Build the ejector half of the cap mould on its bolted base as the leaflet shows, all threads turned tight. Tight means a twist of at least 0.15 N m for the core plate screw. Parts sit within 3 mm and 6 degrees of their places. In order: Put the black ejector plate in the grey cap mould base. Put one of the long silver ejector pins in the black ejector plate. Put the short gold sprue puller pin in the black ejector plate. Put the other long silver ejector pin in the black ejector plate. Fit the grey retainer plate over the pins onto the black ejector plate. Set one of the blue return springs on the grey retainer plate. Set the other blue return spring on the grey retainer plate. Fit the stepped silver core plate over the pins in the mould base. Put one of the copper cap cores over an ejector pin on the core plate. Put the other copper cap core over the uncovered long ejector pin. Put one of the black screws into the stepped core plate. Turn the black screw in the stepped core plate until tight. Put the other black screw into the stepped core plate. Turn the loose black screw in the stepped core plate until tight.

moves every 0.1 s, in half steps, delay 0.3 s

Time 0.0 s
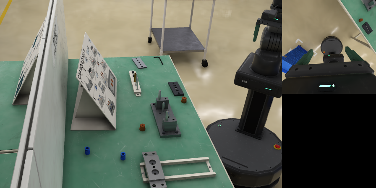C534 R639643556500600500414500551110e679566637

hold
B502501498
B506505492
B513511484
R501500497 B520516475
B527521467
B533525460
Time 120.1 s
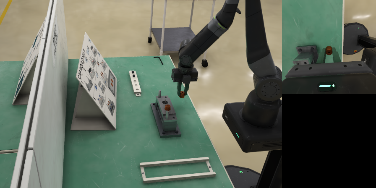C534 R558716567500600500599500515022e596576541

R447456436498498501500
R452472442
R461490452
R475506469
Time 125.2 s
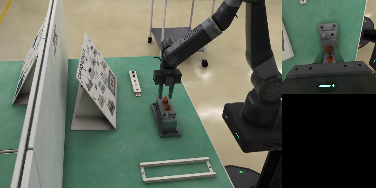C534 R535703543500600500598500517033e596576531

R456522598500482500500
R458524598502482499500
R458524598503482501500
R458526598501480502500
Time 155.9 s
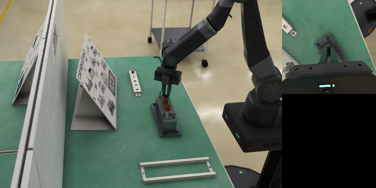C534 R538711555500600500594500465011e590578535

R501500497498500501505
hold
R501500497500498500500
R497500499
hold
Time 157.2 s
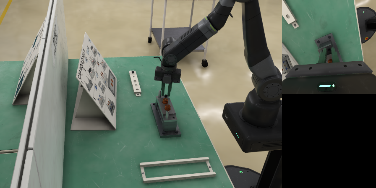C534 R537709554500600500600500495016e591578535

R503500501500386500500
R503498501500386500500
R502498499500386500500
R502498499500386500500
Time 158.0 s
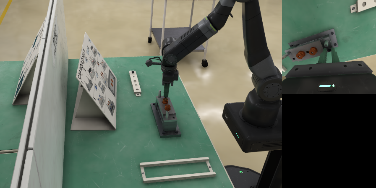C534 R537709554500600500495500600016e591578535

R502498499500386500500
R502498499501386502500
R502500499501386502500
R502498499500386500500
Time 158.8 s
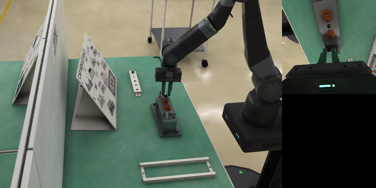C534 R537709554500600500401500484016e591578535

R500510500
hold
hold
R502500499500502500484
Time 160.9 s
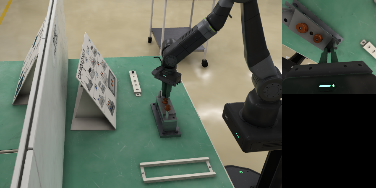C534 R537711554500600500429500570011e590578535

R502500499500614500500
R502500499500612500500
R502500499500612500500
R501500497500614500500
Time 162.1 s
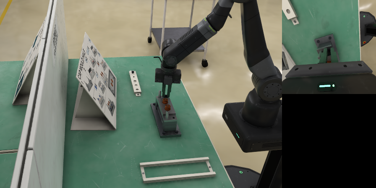C534 R538711555500600500599500486011e590579535

R501500497498500501500
hold
hold
R501500497500498500510
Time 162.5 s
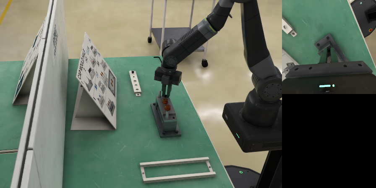C534 R538711555500600501593500464011e590578535

R501500497500498500505
hold
hold
hold
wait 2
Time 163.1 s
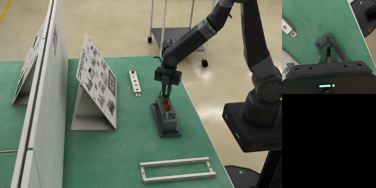C534 R538711555500600500593500464015e590578535

R501494497
R501488497500494500500
R501488497500456500500
R500494500500414500500
R501498502500392500500
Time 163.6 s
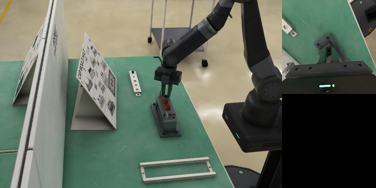C534 R538711554500600500593500464016e590578535

R503500501500386500500
R502500499500386500500
R502500499500386500500
R502498499500386500500
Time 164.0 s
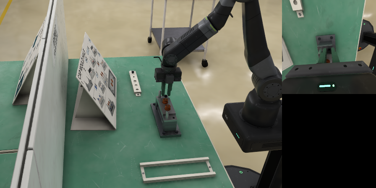C534 R537710554500600500597500525016e591578535

R502498499500386500500
R502498499500386500500
R502500499502388499500
R502500499500388500500
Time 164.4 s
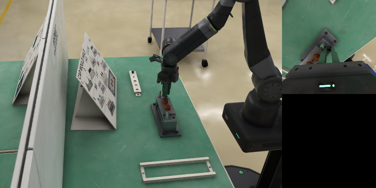C534 R537710554500600500545500589016e591578535

R502500499500386500500
R503498501500386500500
R502498499500386500500
R502498499500386500500
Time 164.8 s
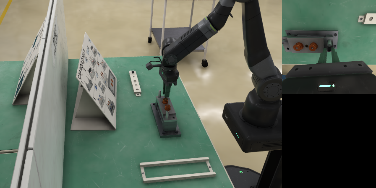C534 R537710554500600500465500594016e591578535

R502500499501386502500
R502500499501386502500
R502498499500388500500
R500498500500388500500
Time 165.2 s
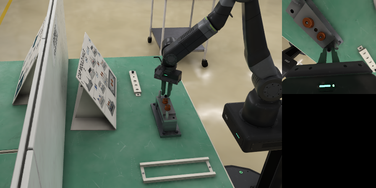C534 R538710554500600500407500536016e591578535

R500500500500392500500
R503504501500428500500
R502510499500472500500
R502508499
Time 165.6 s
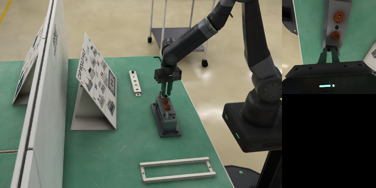C534 R537710554500600500411500455016e591578535

R502504499
hold
R500500500500500500485
hold
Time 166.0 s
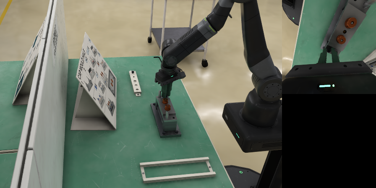C534 R538711554500600500423500437016e590578535

hold
hold
R500500500
hold
R500500500501506502500
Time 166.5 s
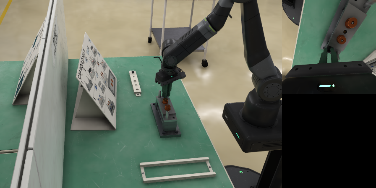C534 R538711554500600500423500437011e590579535

R500500500501542502500
R500500500500584500500
R500500500500608500500
R500500500500614500500
R500500500500614500500
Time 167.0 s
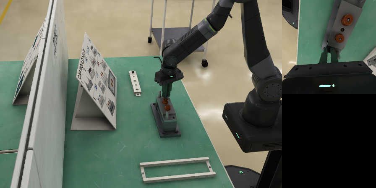C534 R538711554500600500411500454011e590578535

R500500500500614500500
R500500500500614500500
R502500499500612500500
R502500499500612500500
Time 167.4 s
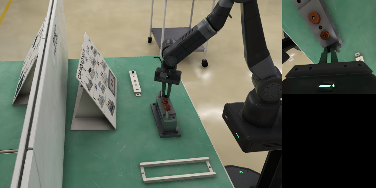C534 R538711554500600500406500535011e590579535

R502500499500614500500
R502500499500614500500
R502500499500614500500
R502500499500614500500
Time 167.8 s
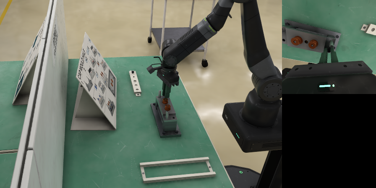C534 R537711554500600500453500588011e590579535

R502500499500614500500
R502500499500614500500
R501500497500614500500
R501500497500614500500
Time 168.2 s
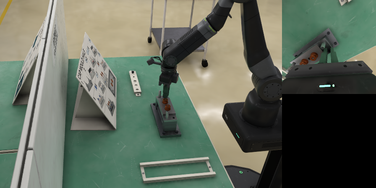C534 R537711555500600500544500590011e590579536

R501500497500612500500
R501500497500612500500
R501500497500608500500
R501500497501572502500
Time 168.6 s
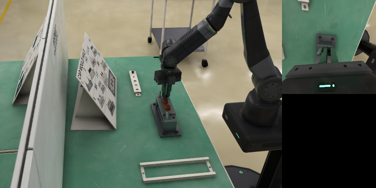C534 R538711555500600500596500527011e590579535

R501500497499530503500
hold
hold
R501500497500498500510
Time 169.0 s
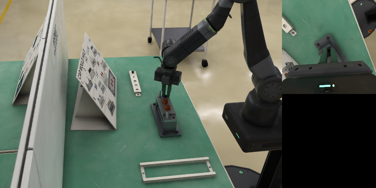C534 R538711555500600501594500467011e590579535

R501500497500498500505
hold
hold
hold
hold
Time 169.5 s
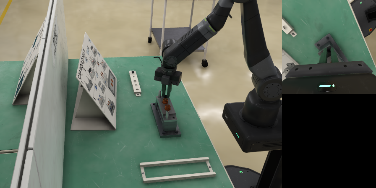C534 R538712555500600500593500464019e590579535

R499498498
R499492498
R499486498500494500500
R499486498500456500500
R502494499500414500500
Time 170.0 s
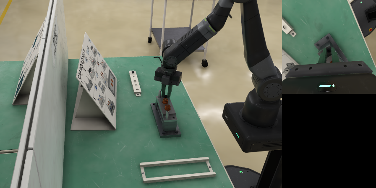C534 R538711555500600500593500464015e590579535

R502498499500392500500
R503500501500386500500
R503500501500386500500
R502500499500386500500
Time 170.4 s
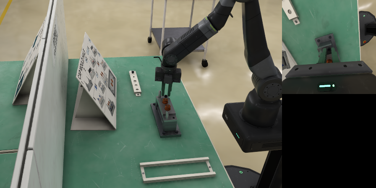C534 R537710554500600500600500505016e591578535

R502498499500386500500
R502498499500386500500
R502498499500388500500
R502500499500388500500
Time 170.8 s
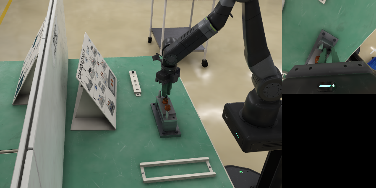C534 R537710554500600500563500578016e591578535

R500500500500386500500
R500498500500386500500
R502498499500386500500
R502498499501386502500
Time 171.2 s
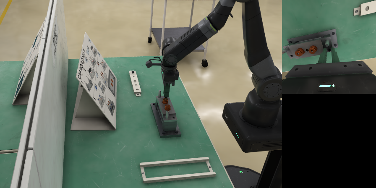C534 R538710554500600500485500599016e591578535

R502500499501386502500
R502500499500386500500
R503500501502386499500
R503498501500388500500
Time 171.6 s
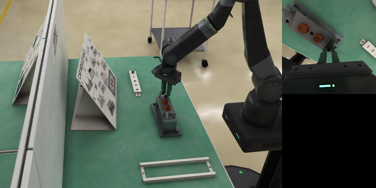C534 R537710554500600500416500555016e591578535

R502498499500388500500
R502500499500392500500
R502506499500428500500
R502512499500472500500
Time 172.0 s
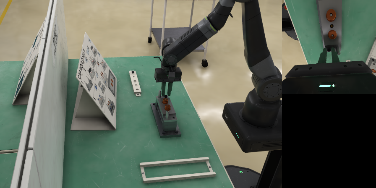C534 R538710554500600500401500485016e591578535

hold
R500504500501500502500
hold
R500500500500500500485
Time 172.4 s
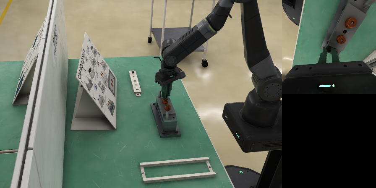C534 R538711554501600500423501437016e590579535

hold
hold
hold
hold
hold
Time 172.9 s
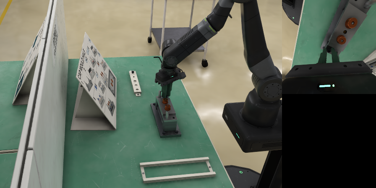C534 R538711554500600500423500436016e590579535

R500500500500506500500
R500500500500540500500
R500500500501580502500
R500500500501602502500
R500500500500606500500
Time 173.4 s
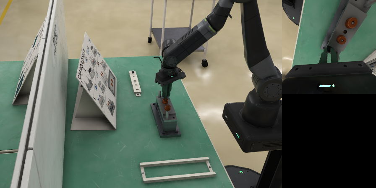C534 R538711554500600500422500437011e590579535

R500500500500606500500
R500500500500606500500
R500500500501606502500
R502500499501606502500
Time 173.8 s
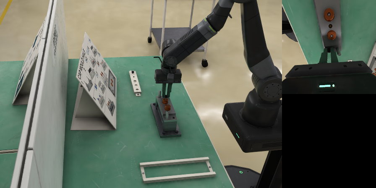C534 R538711554500600500400500500011e590579535

R502500499500606500500
R502500499500608500500
R502500499500608500500
R502500499500606500500
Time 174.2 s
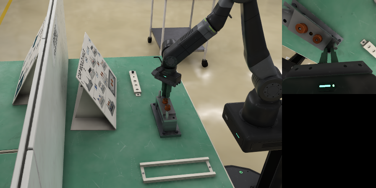C534 R537711554500600500429500570011e590579535

R502502499498606501500
R502502499498606501500
R502502499500606500500
R501502497500606500500
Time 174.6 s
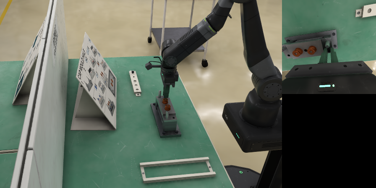C534 R537711555500600500500500600011e590579535

R501502497500594500500
R501502497500580500500
R501502497500572500500
R501502497500570500500
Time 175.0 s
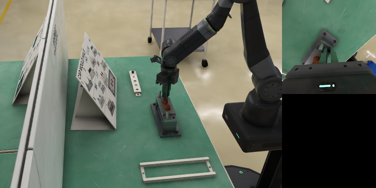C534 R537712555500600500570500571011e590579536

R501502497499572503500
R501502497499572503500
R501500497500572500500
R501500497500570500500
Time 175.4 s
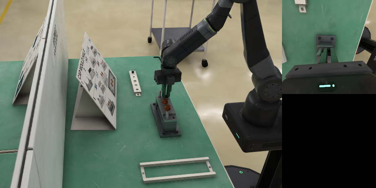C534 R538712555501600500597499524011e589579535

R500500500500546500500
R500500500500518500500
hold
hold
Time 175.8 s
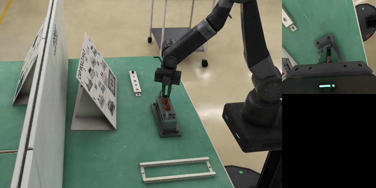C534 R538712554500600500598500478012e590579535

hold
hold
hold
R503500501499500498510
R503500501499500498503
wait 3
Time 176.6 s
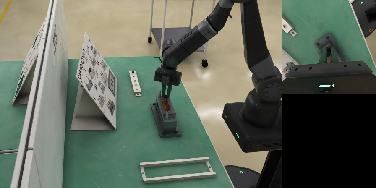C534 R537712554499600501594501465012e590579535

hold
hold
R500482500
R499460503
